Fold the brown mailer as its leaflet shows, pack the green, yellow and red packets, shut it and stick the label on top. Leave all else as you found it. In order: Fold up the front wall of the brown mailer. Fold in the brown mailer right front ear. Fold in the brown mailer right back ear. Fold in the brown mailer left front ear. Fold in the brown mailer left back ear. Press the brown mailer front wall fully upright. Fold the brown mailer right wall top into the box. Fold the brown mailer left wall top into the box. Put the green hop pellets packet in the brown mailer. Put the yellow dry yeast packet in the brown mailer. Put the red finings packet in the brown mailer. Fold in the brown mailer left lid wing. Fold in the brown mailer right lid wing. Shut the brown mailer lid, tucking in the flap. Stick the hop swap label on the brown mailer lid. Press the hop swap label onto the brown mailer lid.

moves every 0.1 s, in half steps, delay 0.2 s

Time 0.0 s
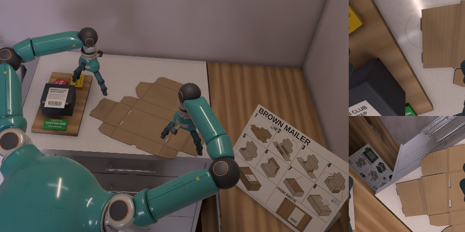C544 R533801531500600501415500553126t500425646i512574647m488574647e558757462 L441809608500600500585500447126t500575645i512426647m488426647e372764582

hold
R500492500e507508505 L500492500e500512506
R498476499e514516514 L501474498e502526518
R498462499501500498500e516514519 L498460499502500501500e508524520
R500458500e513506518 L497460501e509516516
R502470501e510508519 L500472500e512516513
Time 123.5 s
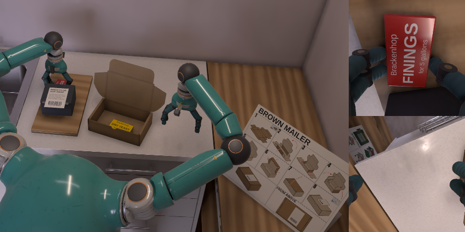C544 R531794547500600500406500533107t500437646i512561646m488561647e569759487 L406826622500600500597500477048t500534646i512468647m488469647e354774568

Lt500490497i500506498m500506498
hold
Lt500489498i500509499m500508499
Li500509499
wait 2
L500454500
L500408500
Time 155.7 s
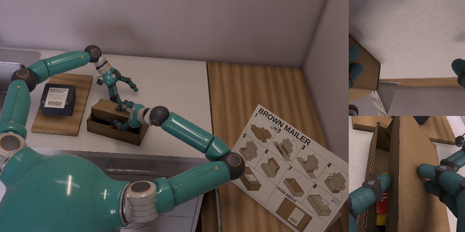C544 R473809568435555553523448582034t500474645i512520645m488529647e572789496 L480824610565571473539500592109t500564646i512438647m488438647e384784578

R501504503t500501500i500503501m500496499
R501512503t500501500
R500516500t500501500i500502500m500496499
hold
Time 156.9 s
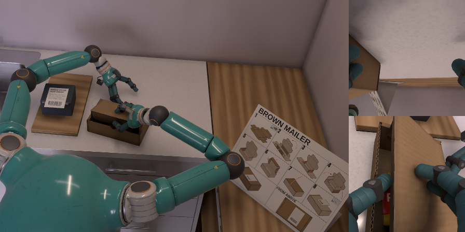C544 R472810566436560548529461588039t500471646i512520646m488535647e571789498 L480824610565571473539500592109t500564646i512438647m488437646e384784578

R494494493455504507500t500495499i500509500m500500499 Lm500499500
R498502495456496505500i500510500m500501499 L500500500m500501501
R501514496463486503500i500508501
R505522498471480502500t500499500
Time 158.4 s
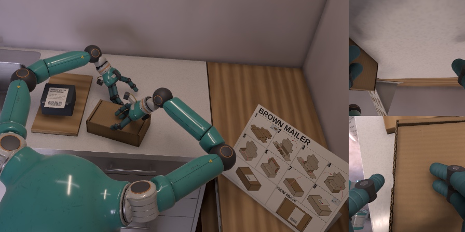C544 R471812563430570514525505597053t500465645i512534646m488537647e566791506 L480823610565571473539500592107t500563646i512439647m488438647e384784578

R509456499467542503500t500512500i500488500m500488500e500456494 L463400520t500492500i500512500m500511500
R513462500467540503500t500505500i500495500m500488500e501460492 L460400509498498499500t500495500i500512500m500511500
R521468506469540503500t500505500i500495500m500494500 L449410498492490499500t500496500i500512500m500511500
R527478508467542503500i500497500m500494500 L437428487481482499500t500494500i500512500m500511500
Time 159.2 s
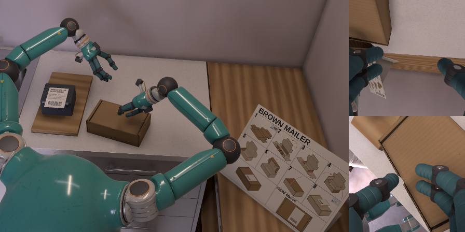C544 R480801565437576518571546554018t500482645i512517646m488518647e567777502 L457793609571565474518519596059t500543646i512468647m488466647e364771572

R544500514469542503500 L414504457458458499500t500488500i500505500m500506500e394492435
R544500514467540503500 L412504455458458499500t500488500i500503500m500504500
R541498515467540503500 L412502455460460500500t500498499m500503499
R541500515468540501500 L414504457460460500500t500498500i500501500m500502500
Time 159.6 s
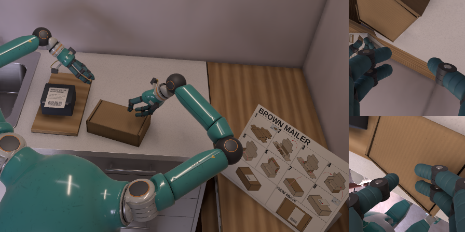C544 R490800569441579518581557517018t500482645i512517646m488517647e568775500 L437794599579557479488549586038t500530646i512475647m488475647e340770558

R543500516468540501500 L414504457458458499500t500497499i500501499
R537500514473536503500 L412504455458458499500t500492499i500504499m500504499
R521500508485520501500 L412502455460460500500t500499500i500501500m500500499
R507500503496506500500 L414502455460460500500t500499500m500501500
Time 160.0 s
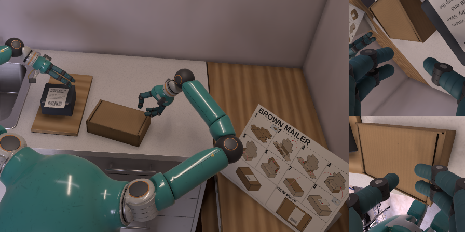C544 R499800572445582517579558479018t500482645i512517646m488517647e568773499 L418794590585552488464572559031t500526645i512478646m488478647e323769537

R500500500 L414502455458458499500t500500501i500498501m500498501
L414508455458458499500t500499500
L419518455460460500500t500499500i500499500m500499500e482492399
L433538462465466502500e488496417
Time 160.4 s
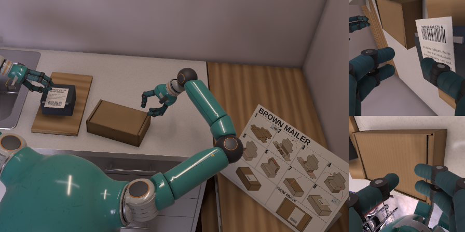C544 R500800572445582517578558476018t500482645i512517646m488517647e568772499 L399795581587549500452585520030t500525646i512477647m488477647e314767513

L469566480480480501500e496500460
L498576493491494501500
L504548500
hold
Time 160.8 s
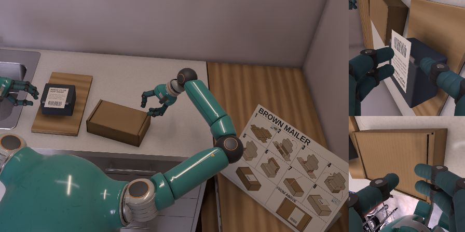C544 R500800572445582517578558476018t500482645i512517646m488517647e568772499 L391807575586550506450587496030t500525645i512477647m488477647e313767503

hold
hold
hold
L533504504
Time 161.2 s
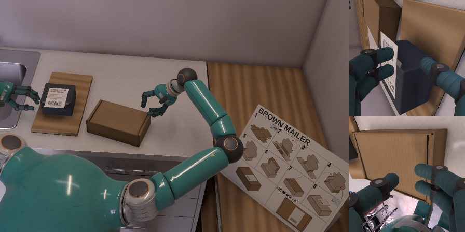C544 R500800572445582517578558476018t500482645i512517646m488517647e568772499 L391809575586550506450586496030t500525645i512477647m488477647e313767503

L562508506
L562508506
L545502504
L523500502
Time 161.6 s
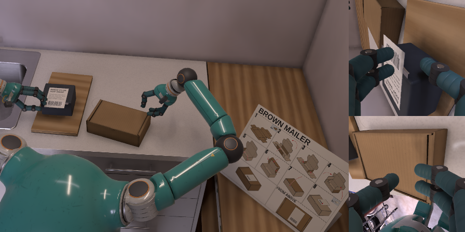C544 R500800572445582517578558476018t500482645i512517646m488517647e568772499 L401810576586551506450586496030t500525645i512477647m488477647e314766509

hold
L500500500
hold
Lt500496500i500504500m500504500
Lt500495500i500505500m500505500
Lt500495500m500505500
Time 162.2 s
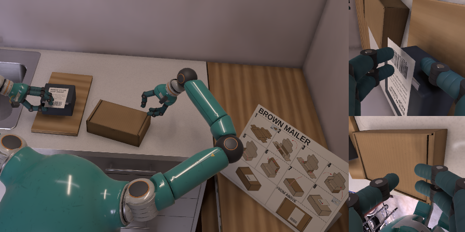C544 R500800572445582517578558476018t500482645i512517646m488517647e568772499 L404810577586551506450586496027t500523645i512479647m488479647e314766511

Lt500495500i500505500m500505500
Lt500495500i500505500m500505500
Lt500495500i500505500m500505500
Lt500495500i500505500m500505500
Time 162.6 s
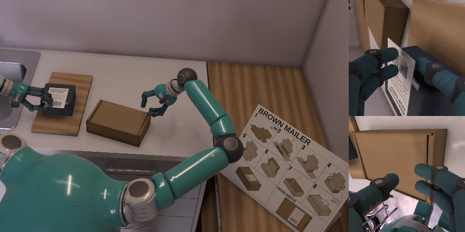C544 R500800572445582517578558476018t500482645i512517646m488517647e568772499 L404810577586551506450586496016t500517645i512484647m488484647e314766511

Lt500495500i500505500m500505500
Lt500495500i500505500m500505500
Lt500495500i500505500m500505500
Lt500495500i500505500m500505500
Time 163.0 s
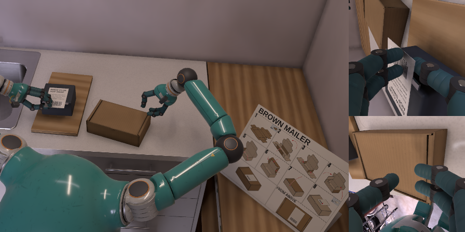C544 R500800572445582517578558476018t500482645i512517646m488517647e568772499 L404810577586551506450586496005t500511645i512489647m488490647e314766511

Lt500495500i500505500m500501500
Lt500498499i500502499m500503499
Lt500496497i500504497m500506497
Lt500495497i500505497m500507497
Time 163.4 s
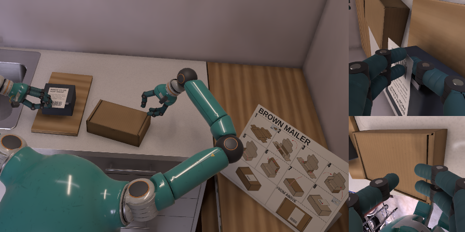C544 R500800572445582517578558476018t500482645i512517646m488517647e568772499 L404810577586550506450586496000t500508646i512491648m488491647e314766511

Lt500494497i500507497m500508497
L501502498500500500500i500506498
Lt500495498
hold
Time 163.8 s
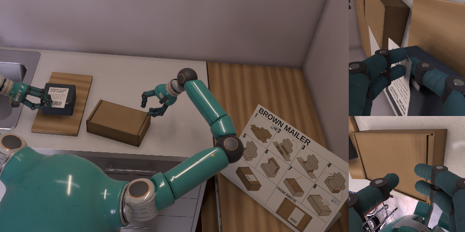C544 R500800572445582517578558476018t500482645i512517646m488517647e568772499 L404810577586550507450586497000t500507645i512492646m488492647e314766511

hold
hold
hold
hold
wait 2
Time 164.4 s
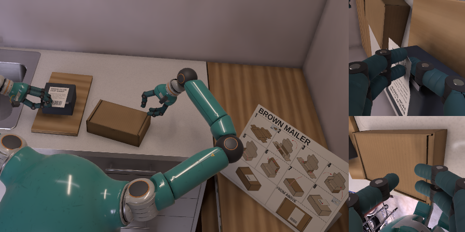C544 R500800572445582516578558476018t500482645i512517646m488517647e568772499 L404810578586550507450587496000t500507645i512492646m488492647e314766511

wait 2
L499462502
L504424512e500502506
L522420517500502500500e504504525
L544438514500506500500
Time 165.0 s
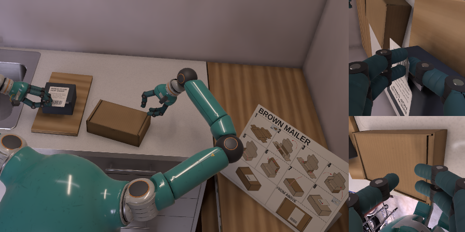C544 R500800572445582517578558476018t500482645i512517646m488517647e568772499 L404805578586550506450586496000t500507645i512493646m488493646e314766512

L568470500500510500500
L585500485501510498500
L593510475501512498500
L593512475501512498500
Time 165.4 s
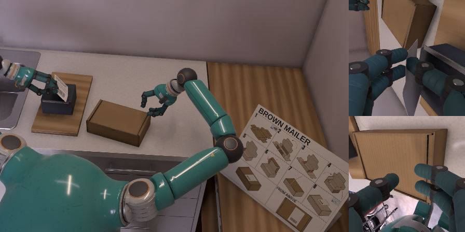C544 R500800572445582517578558476018t500482645i512517646m488517647e568772499 L418795578586551501449586500000t500507645i512493646m488494646e317767522

L594514475500512500500
L593514475500512500500
L593512475500512500500
L593512475500512500500e551510576
